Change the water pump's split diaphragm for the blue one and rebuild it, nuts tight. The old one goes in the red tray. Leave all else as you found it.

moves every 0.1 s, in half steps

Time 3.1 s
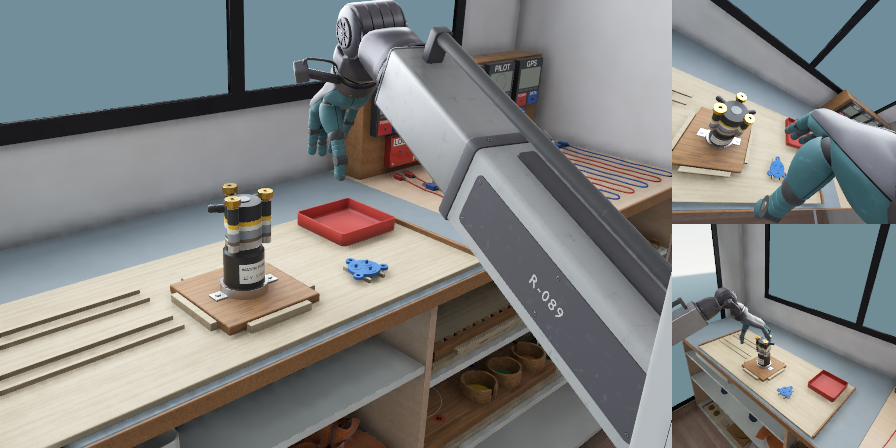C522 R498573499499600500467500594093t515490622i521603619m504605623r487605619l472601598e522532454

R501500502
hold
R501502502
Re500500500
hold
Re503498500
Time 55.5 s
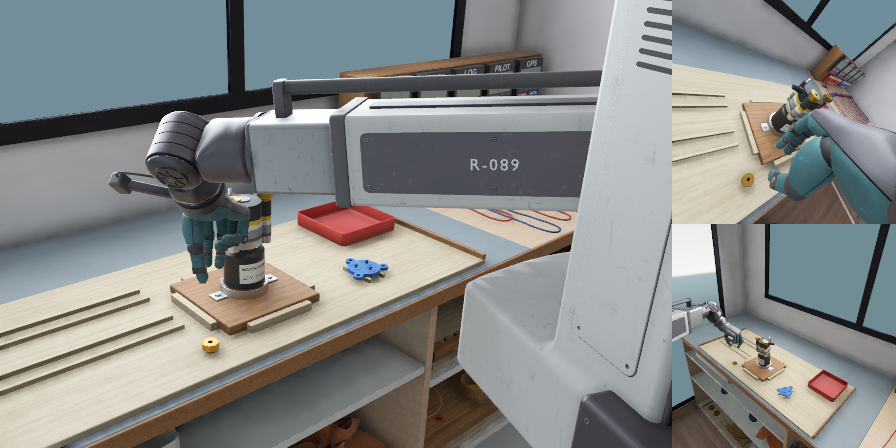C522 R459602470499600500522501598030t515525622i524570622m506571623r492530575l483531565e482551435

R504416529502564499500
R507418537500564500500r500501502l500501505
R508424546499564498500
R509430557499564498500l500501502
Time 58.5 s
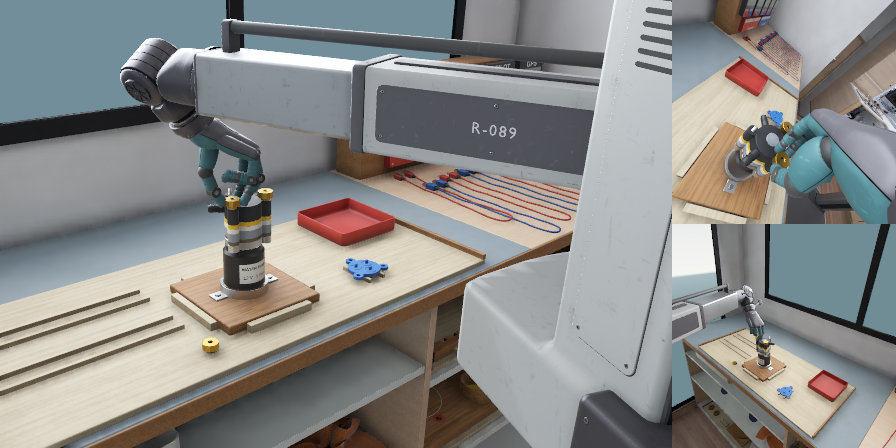C522 R462591501500600499581501559015t516532621i523561622m506564622r492530575l483531566e464539470

R503498500500382500500t499509497m500493498r500499496
R503500500500386500500t499511496m500493497r500499496l501500496
R504498502501428502500t498514495i499495499m500492497r500499496l501500496
R504498502501474502500t498516495i499494499m500491497r500499496
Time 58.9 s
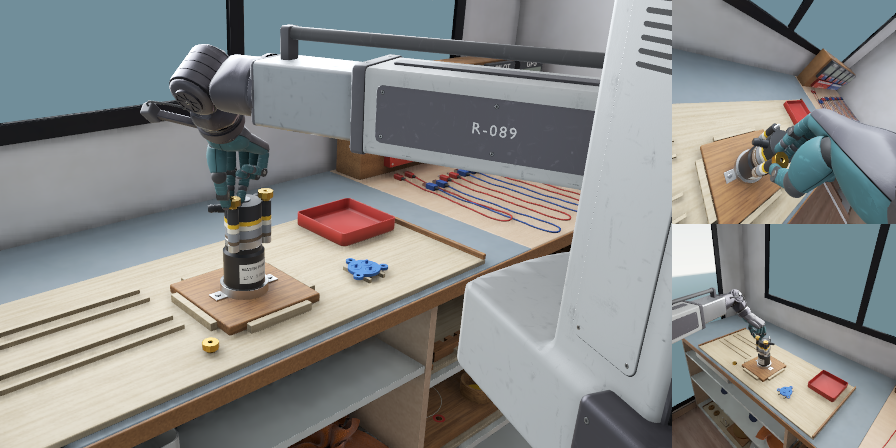C522 R463590500500600500521500598016t517532621i523562622m506563622r492529570l484531561e482539461

Rr500499496l500500497
Rr500500496
R502500503500492500500t497515494r500500496l500500498
R502502503498452501500
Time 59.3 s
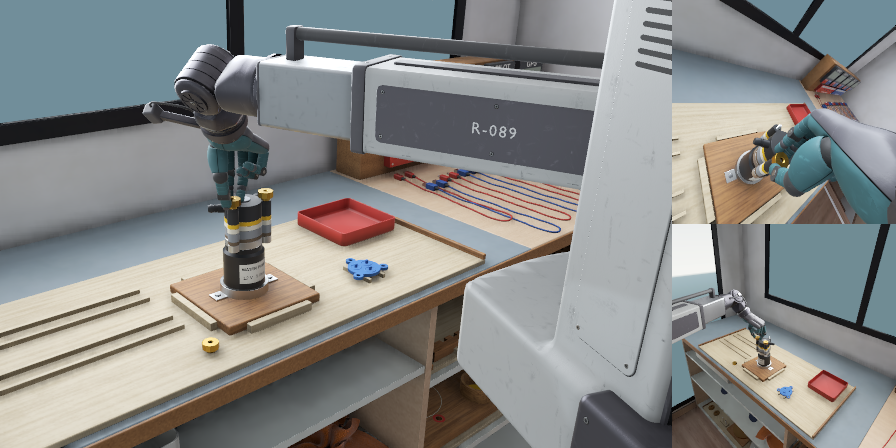C522 R462590500500600500517500599015t517532622i523561622m506563623r492529566l483531557e483539461

R504502502497408500500t496514495i500495499m500492497r500500497
R506502501497384500500
R507502503498380501500
R507502503498382501500t497512496m500492497
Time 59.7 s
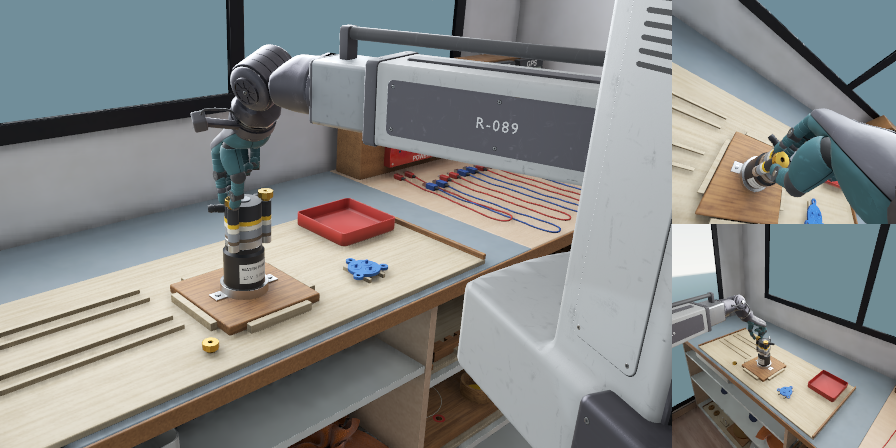C522 R463590500501600499444501583015t516532621i524561623m506564623r492528564l483531556e501539465

R506504505498384501500
R506504505497382502500
R506502505497378502500
R505502506496378501500
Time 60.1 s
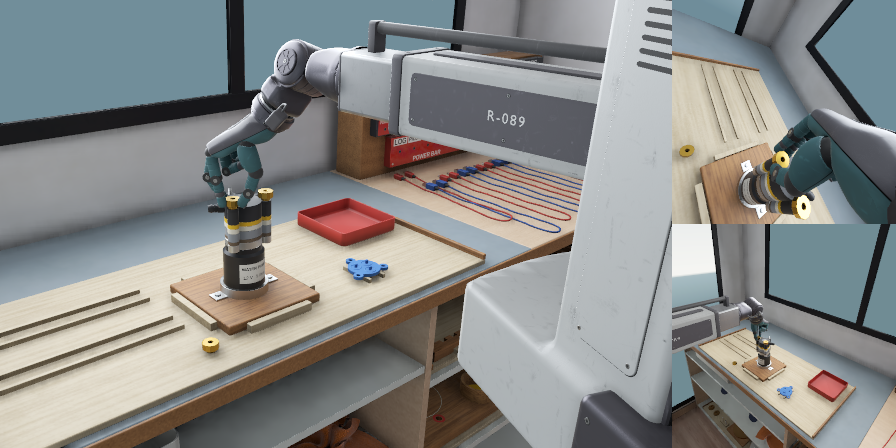C522 R463590500501600501401501513015t516533621i524562623m506564623r492528564l483531556e508539483

R505502506496378501500
R505502506496378501500
R503502508497378500500
R503502508496378498500
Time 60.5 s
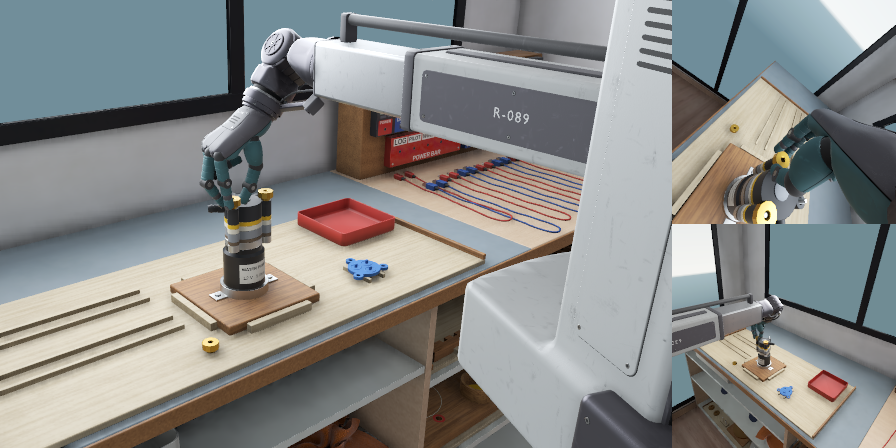C522 R464590500499600502427501431015t515532621i524561623m506565623r492528564l483531556e498539503

R500500507496384498500
R500500507496422498500
hold
hold
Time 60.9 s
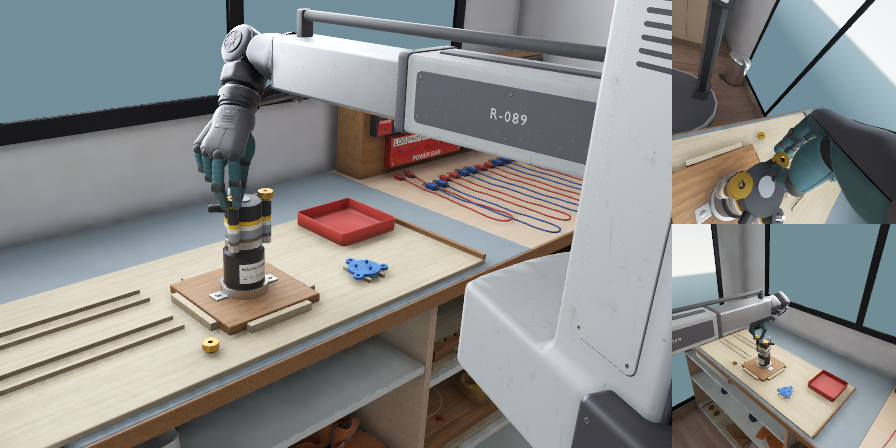C522 R464590500499600500475500403015t515532621i524561623m506565623r492528564l483531556e485539511

R501502504499500498500
Rt498509497i499496499m500492497
R501500504499504498500t499503499i500499500m500497499r500500499
R501502504499514498500t500499500i500501500m500501500r500500501
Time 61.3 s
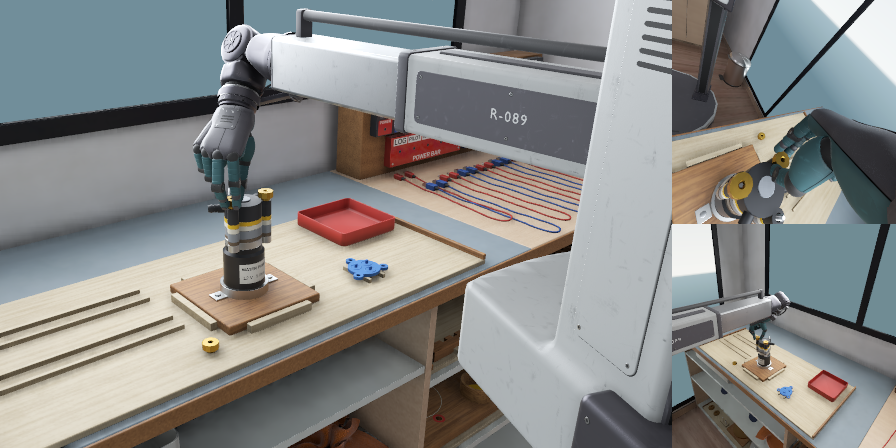C522 R464590500500600500473500404017t515532622i524562623m506565623r492528564l483531556e485539511

R501502502500552500500r499500500
R503502500500596500500t500499500i500501500r500500499
R503500500500618500500t500499500m500501500r500500499
R500500500501622502500t500498500i500502500m500502500
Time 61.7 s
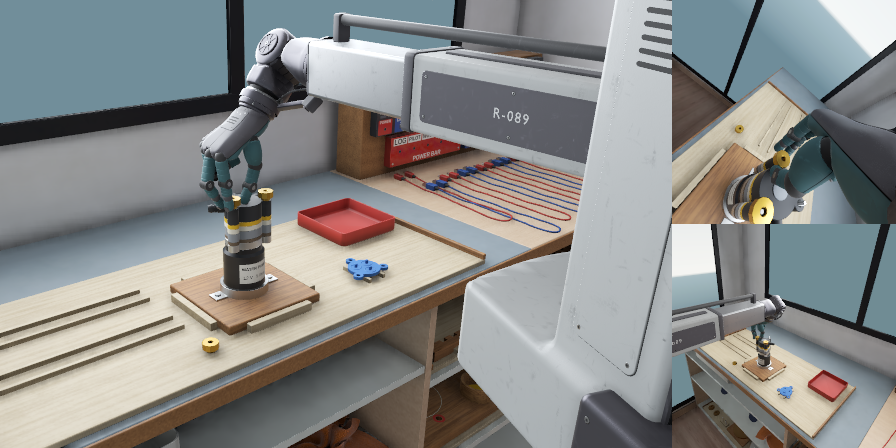C522 R463590500501600500419500441020t515530622i525564623m506567624r492528565l483531556e498539504

R500500500501624502500t500496500i499504500m500504500
R500500500501624502500t500497500m500502500
R500498500503624500500
R500498500503622500500r500500502l500500502
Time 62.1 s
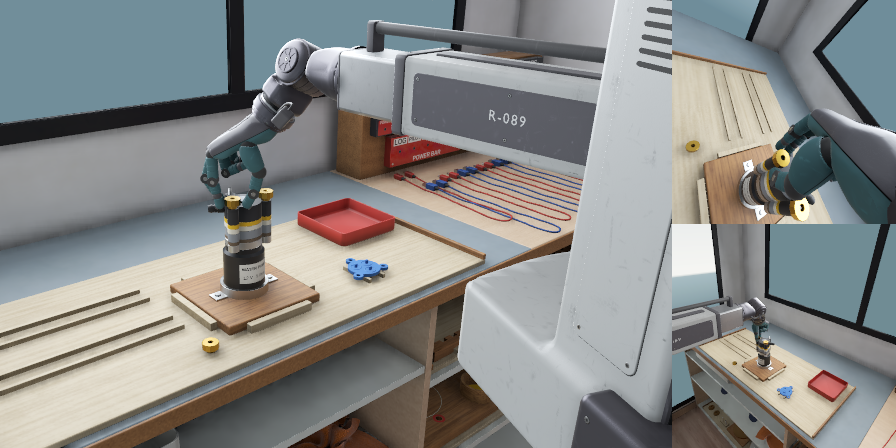C522 R463590500501600499404502527027t515527622i524568623m506570624r492528565l483531556e508539483

R498498501504616502500i500501500r500501506l500499505
R498498504504612502500m500499499l499500506
R501498504503616500500
R503498508503622500500m498495498r499501505l500501507
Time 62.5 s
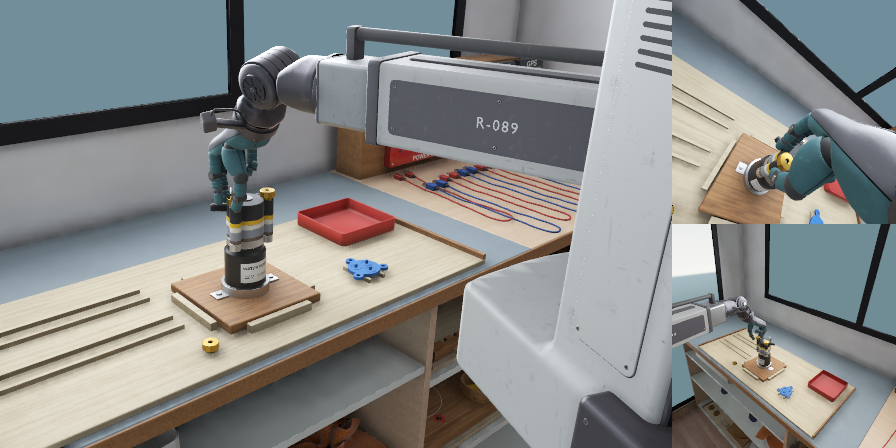C522 R462590499499600498455501589029t515527622i524569623m510574624r492529571l482531562e501539465

R505498511504624499500m496494498
R510500510503626498500m495493498
R513502508500628497500m494493499
R512504506498628497500
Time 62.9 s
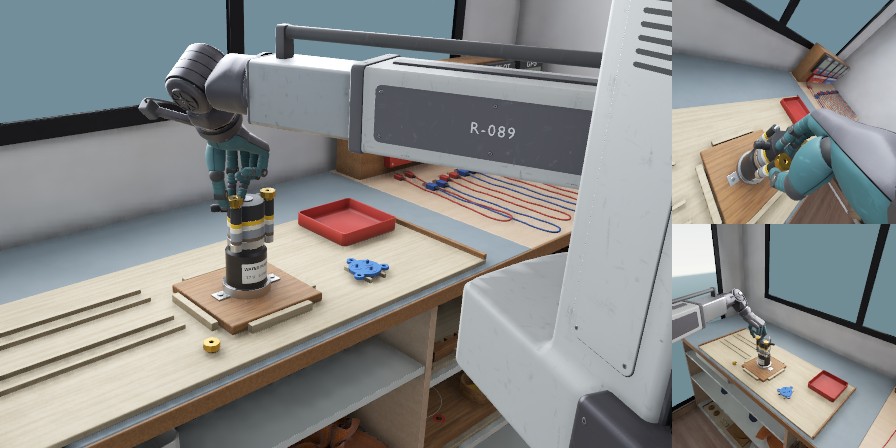C522 R463590501498600500541501591026t515527622i524569623m505567622r491530575l483531567e480539462

R504502502499624498500m498499501
R500500503499624498500m501502501r500501501l500501501
R500500503498594497500m501503501l500501502
R500498503498546497500
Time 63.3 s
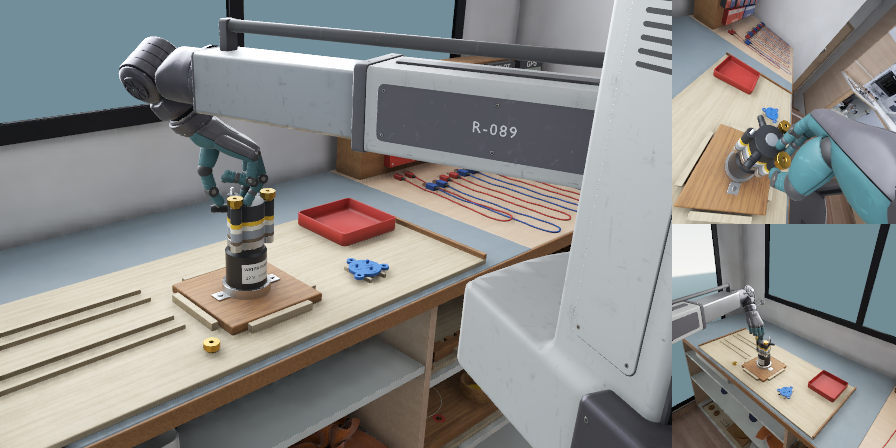C522 R463590501499600501592500539027t515527622i524569623m506569623r491531576l482532568e462539474

Rm501501500
Rl500500501
Ri500499500m501499499r500500502l500500502
R503500500t500503500i500495500m500495499
Rt500504501i500494500m500499500r500500501
